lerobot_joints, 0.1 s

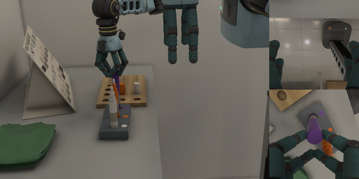R joints 67 32 -73 96 -108 96 89, 473 -105 170, -2 1 -100, -87 49 3, 19, tips 19 -17 130, 19 18 131, -19 5 126, -19 -5 126. L joints 114 97 -82 132 -70 115 -51, 292 361 377, 0 0 -100, 0 -100 0, 112, tips 19 66 131, 19 -66 131, -19 -66 131, -19 66 131. Torso joints 790. Base. Camera 362 1048 560, 3 -93 -37, -100 -2 -4
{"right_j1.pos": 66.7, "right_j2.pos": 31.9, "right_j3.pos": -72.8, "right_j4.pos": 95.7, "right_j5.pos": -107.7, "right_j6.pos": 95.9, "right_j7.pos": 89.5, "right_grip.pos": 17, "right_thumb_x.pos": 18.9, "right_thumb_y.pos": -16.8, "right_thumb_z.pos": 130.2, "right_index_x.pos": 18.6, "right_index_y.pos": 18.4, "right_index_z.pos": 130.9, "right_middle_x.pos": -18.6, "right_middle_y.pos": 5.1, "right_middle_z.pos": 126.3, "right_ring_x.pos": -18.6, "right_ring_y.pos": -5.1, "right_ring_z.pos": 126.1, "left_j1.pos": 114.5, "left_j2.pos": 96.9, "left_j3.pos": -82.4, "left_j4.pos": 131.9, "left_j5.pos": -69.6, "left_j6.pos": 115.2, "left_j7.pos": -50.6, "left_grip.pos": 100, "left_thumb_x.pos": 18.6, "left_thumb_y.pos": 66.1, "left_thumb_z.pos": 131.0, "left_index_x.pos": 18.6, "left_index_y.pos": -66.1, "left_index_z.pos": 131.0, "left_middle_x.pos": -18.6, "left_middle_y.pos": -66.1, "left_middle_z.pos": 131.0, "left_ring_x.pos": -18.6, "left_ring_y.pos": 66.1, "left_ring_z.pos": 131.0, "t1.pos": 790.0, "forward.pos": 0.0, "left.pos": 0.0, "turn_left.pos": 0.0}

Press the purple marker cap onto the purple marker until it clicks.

{"right_j1.pos": 66.7, "right_j2.pos": 31.9, "right_j3.pos": -72.8, "right_j4.pos": 95.7, "right_j5.pos": -107.8, "right_j6.pos": 95.8, "right_j7.pos": 89.5, "right_grip.pos": 21, "right_thumb_x.pos": 18.9, "right_thumb_y.pos": -19.9, "right_thumb_z.pos": 130.3, "right_index_x.pos": 18.6, "right_index_y.pos": 21.6, "right_index_z.pos": 130.9, "right_middle_x.pos": -18.6, "right_middle_y.pos": 7.8, "right_middle_z.pos": 126.4, "right_ring_x.pos": -18.6, "right_ring_y.pos": -8.1, "right_ring_z.pos": 126.2, "left_j1.pos": 114.5, "left_j2.pos": 96.9, "left_j3.pos": -82.4, "left_j4.pos": 131.9, "left_j5.pos": -69.6, "left_j6.pos": 115.2, "left_j7.pos": -50.6, "left_grip.pos": 100, "left_thumb_x.pos": 18.6, "left_thumb_y.pos": 66.1, "left_thumb_z.pos": 131.0, "left_index_x.pos": 18.6, "left_index_y.pos": -66.1, "left_index_z.pos": 131.0, "left_middle_x.pos": -18.6, "left_middle_y.pos": -66.1, "left_middle_z.pos": 131.0, "left_ring_x.pos": -18.6, "left_ring_y.pos": 66.1, "left_ring_z.pos": 131.0, "t1.pos": 789.9, "forward.pos": 0.0, "left.pos": 0.0, "turn_left.pos": 0.0}
